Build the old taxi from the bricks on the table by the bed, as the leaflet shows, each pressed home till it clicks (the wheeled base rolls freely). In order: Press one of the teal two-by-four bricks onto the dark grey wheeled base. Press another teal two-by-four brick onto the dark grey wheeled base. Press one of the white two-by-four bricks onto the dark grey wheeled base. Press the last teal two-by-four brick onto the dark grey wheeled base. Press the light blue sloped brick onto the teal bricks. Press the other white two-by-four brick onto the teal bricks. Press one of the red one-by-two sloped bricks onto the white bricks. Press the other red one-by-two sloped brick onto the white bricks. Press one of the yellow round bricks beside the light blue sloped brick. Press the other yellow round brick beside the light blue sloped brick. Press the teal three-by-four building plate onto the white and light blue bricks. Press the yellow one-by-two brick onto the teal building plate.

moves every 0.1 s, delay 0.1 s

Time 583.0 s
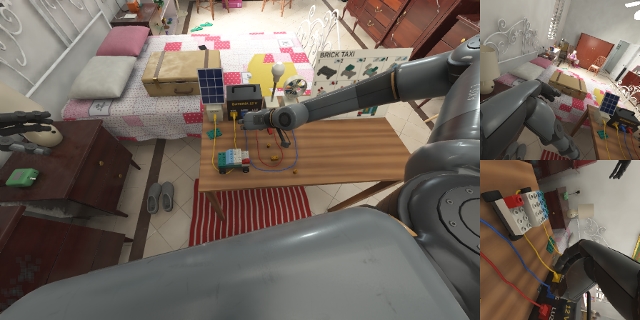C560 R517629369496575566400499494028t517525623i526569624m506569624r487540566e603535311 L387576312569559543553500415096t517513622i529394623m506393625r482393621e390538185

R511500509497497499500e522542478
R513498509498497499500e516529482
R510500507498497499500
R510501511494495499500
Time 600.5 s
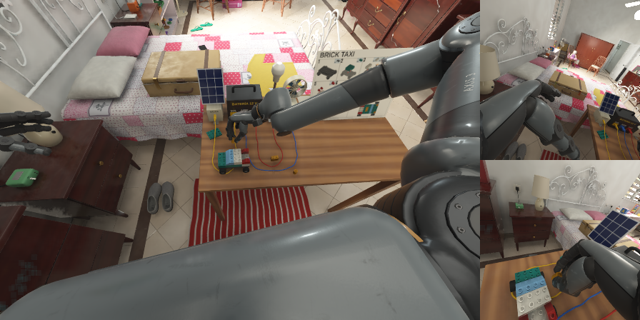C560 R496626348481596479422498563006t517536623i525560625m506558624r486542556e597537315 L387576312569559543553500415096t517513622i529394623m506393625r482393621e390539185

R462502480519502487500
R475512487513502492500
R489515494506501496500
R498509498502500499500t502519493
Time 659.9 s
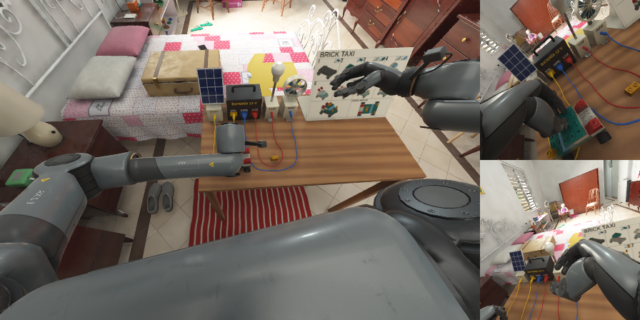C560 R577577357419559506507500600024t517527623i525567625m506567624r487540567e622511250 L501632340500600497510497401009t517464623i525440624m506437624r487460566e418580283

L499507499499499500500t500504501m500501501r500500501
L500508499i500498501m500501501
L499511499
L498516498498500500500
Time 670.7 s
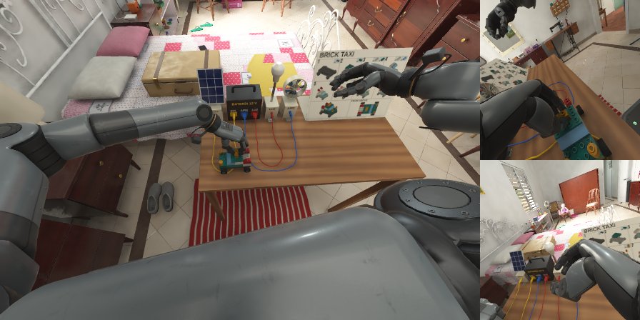C560 R577577357419559506507500600024t517527623i525567625m506567624r487540567e622511251 L501632337510599489401509493009t517464622i525438624m506439624r487458557e410561287

hold
hold
hold
L499505499500500500500
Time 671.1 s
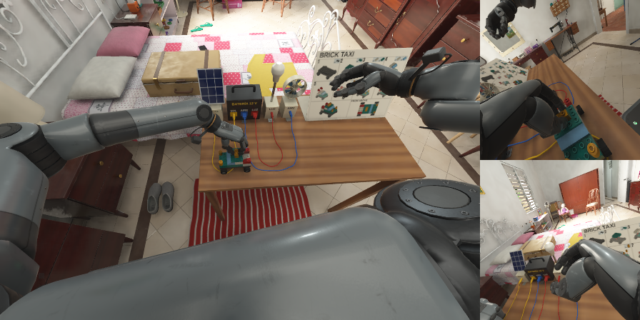C560 R577577357419559506507500600024t517527623i525567625m506567624r487540567e622511251 L501632337510599489401509493009t517464622i525438624m506439624r487458557e410561287

L500500499
L500499500
L500498500
L500497500
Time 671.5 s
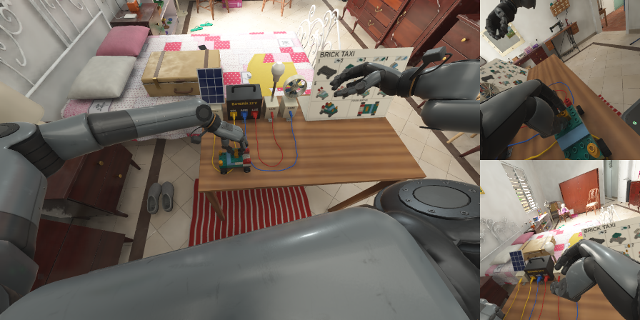C560 R577577357419559506507500600024t517527623i525567625m506567624r487540567e622511250 L501632337510599488401509493010t517464623i525438625m506439624r487458557e410560286

L500496500
L500497500
hold
hold
L500501500
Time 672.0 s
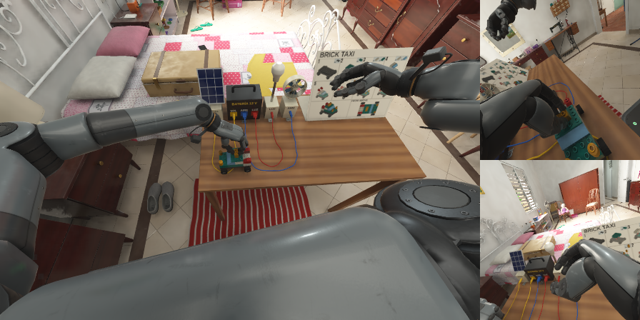C560 R577577357419559506507500600024t517527623i525567625m506567624r487540567e622511250 L501631337510599489401509493010t517464623i525438625m506439624r487458557e409560286

L500502500
L500503500e501498501
L500502500
L500501500
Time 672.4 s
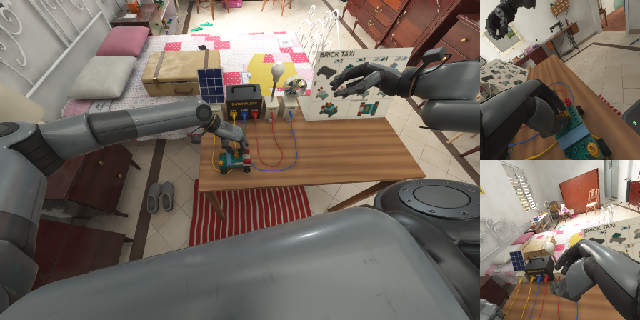C560 R577577357419559506507500600024t517527623i525567625m506567624r487540567e622511251 L501632337510599489401509493010t517464623i525438625m506439624r487458557e410560287

Lt503477491i499512496m500511495r500499499
Lt501492498i500504499m500504499r500499500
Lt500501500i500499500m500499500r500501500
Lt500501500i500499500m500499500r500501501
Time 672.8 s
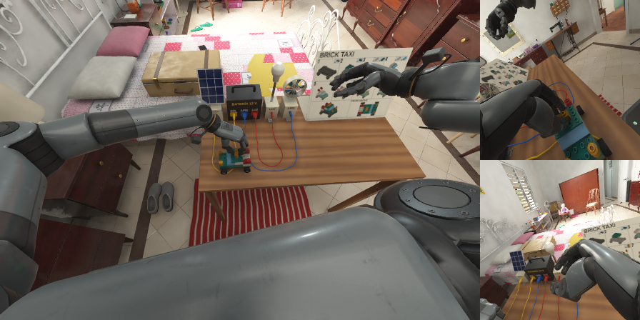C560 R577577357419559506507500600024t517527623i525567625m506567624r487540567e622511251 L501632337510599489401509493011t517466623i525438625m506438624r486457557e410560287

Lt500501500i500498500m500498500
Lt500502500i500498500m500498500
Lt500506500i500496500m500496500r500500501
Lt500506500m500496500r500501505
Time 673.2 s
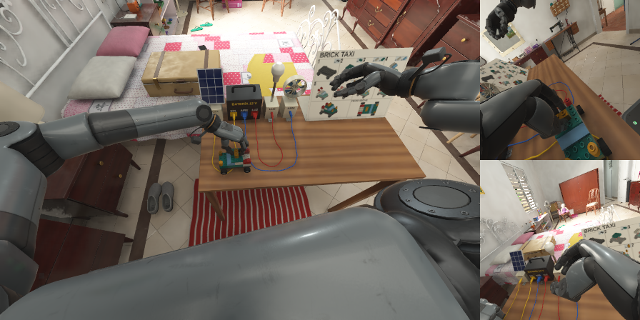C560 R577577357419559506507500600024t517527623i525567625m506567624r487540567e622511251 L501632337510599489401509493018t517469623i525434625m506435624r487458558e410560287

Li500499500m500498500r500501505
Lr500501506
L500497499t500503501i500498500m500498500r500501505
L497485499499498500500t500509501i501492500m500492500
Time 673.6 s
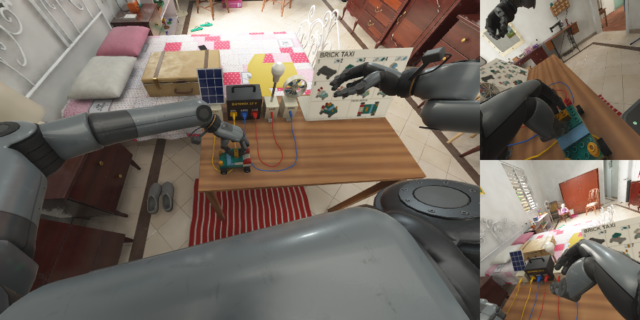C560 R577577357419559506507500600024t517527623i525567625m506567624r487540567e622511250 L501632337510599489401509493025t517474623i525433625m506432624r487460565e410560286

L492472499497495499500t500514500i501487500m500487500r500500502
L479470497491487499500t500517500i502484500m500483500
L467474495486480498500t500518500i502483500m500483500e473481480
L460478494484477497500t500514500i501486500m500486500
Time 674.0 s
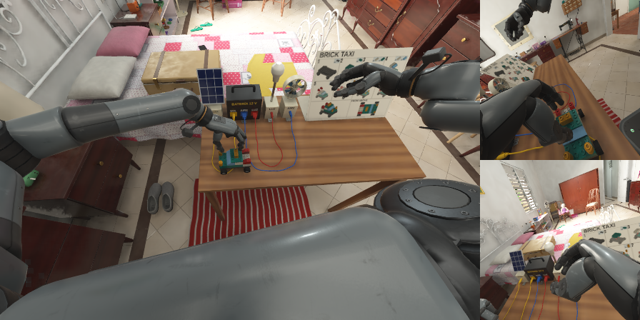C560 R577577357419558506507500600024t517527623i525567625m506567624r487540567e621511250 L495622335513597481403509478056t517489624i527417625m506417625r487460567e404555283

L458480494483476496500
L457482492483476494500
L456484491484475493500e473487461
L455485491486475492500e476485458
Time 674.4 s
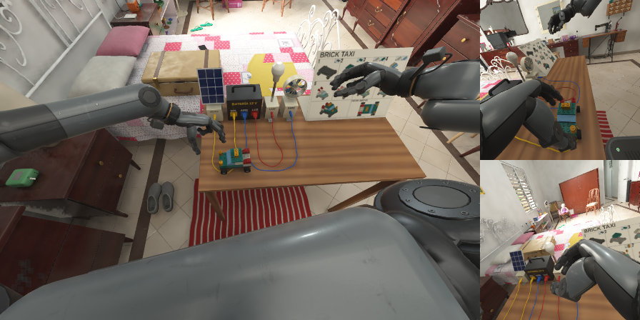C560 R577577357419559506507500600024t517527623i525567625m506567624r487540567e622511250 L477612331531589467418507443078t517500624i528406625m506406625r487460567e391549269

L454487490487475491500e479486457
L452489489487476490500
L451491489489476489500
L453494489491477489500
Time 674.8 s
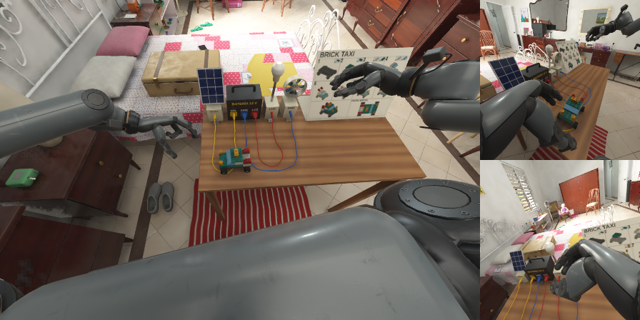C560 R577577357419559506507500600024t517527623i525567625m506567624r487540567e622511250 L455606326560574469451503413078t517500624i528406625m506406625r487460567e381541244

L456496489492479489500
L463498492494483491500
L472500495496488493500
L485500498498494496500
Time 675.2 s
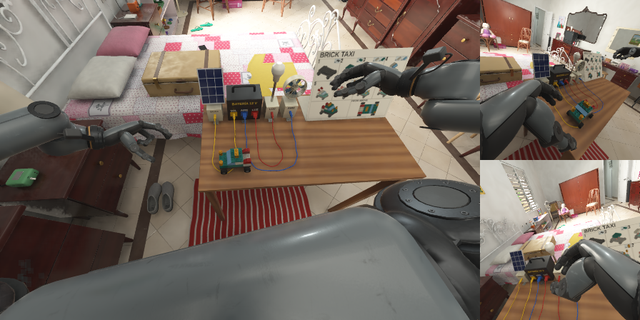C560 R577577357419559506507500600024t517527623i525567625m506567624r487540567e622511251 L439604323576562481476501403078t517500624i528406625m506406625r487460567e379538231

hold
hold
hold
hold
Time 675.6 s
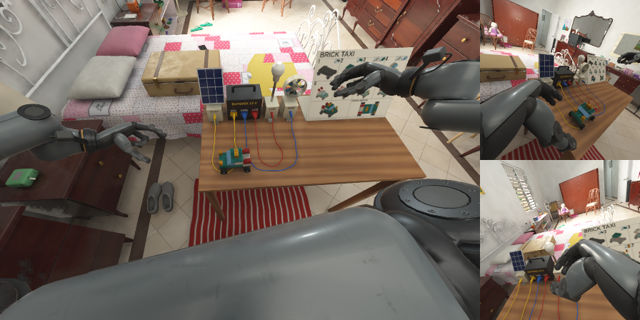C560 R577577357419559506507500600024t517527623i525567625m506567624r487540567e622511250 L438604323577561482477500403078t517500624i528406625m506406625r487460567e379537230

hold
hold
hold
hold
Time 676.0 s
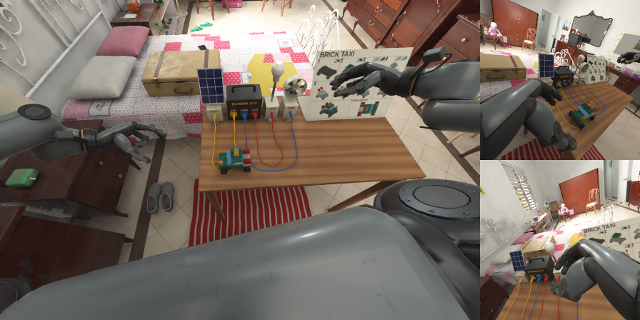C560 R577577357419559506507500600024t517527623i525567625m506567624r487540567e622511250 L438604323577561482477500403078t517500624i528406625m506406625r487460567e379537230

hold
hold
hold
hold
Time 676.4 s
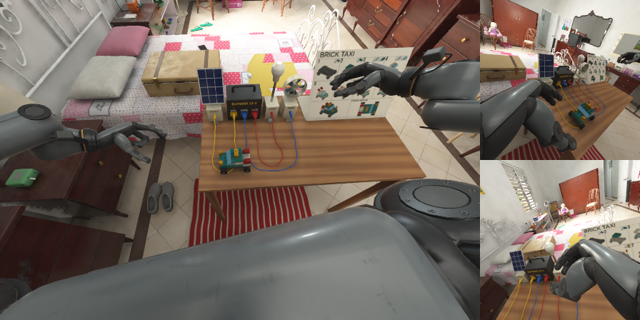C560 R577577357419559506507500600024t517527623i525567625m506567624r487540567e622511250 L438604323577561482477500403078t517500624i528406625m506406625r487460567e379537230

done
